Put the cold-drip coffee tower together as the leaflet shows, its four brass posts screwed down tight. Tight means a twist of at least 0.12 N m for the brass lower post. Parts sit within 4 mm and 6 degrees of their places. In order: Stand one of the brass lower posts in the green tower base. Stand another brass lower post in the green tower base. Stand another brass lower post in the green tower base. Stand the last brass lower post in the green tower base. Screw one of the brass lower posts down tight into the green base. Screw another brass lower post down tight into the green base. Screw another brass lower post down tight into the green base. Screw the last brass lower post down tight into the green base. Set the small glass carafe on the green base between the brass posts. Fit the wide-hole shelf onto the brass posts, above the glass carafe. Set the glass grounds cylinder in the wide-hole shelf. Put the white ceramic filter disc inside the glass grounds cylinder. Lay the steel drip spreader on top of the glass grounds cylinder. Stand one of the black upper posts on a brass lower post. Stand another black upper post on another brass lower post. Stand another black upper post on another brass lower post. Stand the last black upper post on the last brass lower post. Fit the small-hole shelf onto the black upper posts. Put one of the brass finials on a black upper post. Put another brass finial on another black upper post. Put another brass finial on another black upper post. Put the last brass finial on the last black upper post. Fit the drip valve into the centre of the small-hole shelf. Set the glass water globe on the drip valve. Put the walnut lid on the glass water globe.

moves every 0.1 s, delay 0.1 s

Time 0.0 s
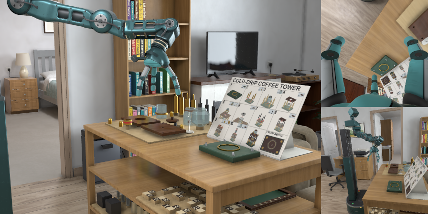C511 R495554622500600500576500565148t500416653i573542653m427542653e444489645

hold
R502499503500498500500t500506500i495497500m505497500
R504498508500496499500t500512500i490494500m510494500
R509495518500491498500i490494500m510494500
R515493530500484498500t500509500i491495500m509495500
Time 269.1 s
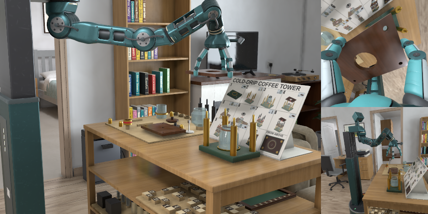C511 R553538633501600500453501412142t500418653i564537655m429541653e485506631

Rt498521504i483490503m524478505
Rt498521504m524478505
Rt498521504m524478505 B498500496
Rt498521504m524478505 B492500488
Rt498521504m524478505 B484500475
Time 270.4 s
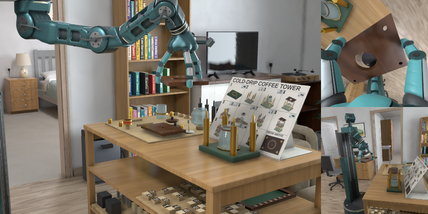C511 R512538564501600500426501433142t500418653i564537655m429541653e451506589

Rt498521504i484490503m523477505 B450503426
Rt498521504i485491503m523477505 B454503431
Rt498521504i485491503m523477505 B459503438
Rt498521505i485491503m523477505 B465502447
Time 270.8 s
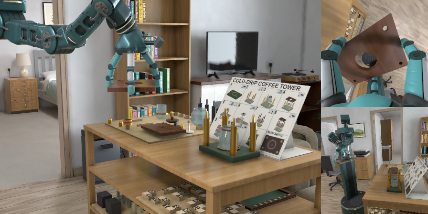C511 R470538527501600500412501452142t500418653i564537655m429541653e412506563

R502500502t498521505i485491503m523477505 B473501461
Rt498521504i485491503m523477505 B481501473
Rt498521504i485491503m523477505 B490501485
R504501503t498521504m523477505 B501500495
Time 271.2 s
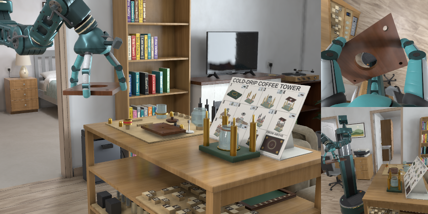C511 R452538516501600500408501460142t500418653i564537655m429541653e398506557

Rt498521504m523477505 B513500500
R504501501t498521504m523477505 B525500500
Rt498521504m523477505 B537500499
Rt498521504i486491503m523476505 B547500497
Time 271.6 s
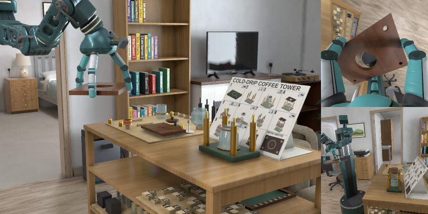C511 R460538517501600500408501460142t500418653i564537655m429541653e403506557

Rt498521504i486491503m523476505 B556500497
Rt498521504i486491503m523476505 B562500498
Rt498521504m523476505 B567500499
Rt498521504m523476505 B569500500
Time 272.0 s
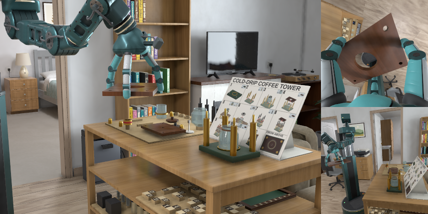C511 R487538513501600500408501460142t500418653i564537655m429541653e432506554

Rt498521504m523476505 B568500500
Rt498521504m523476505 B565500500
Rt498521504i486491503m523476505 B559500500
Rt498521505i486491503m523476505 B551500500
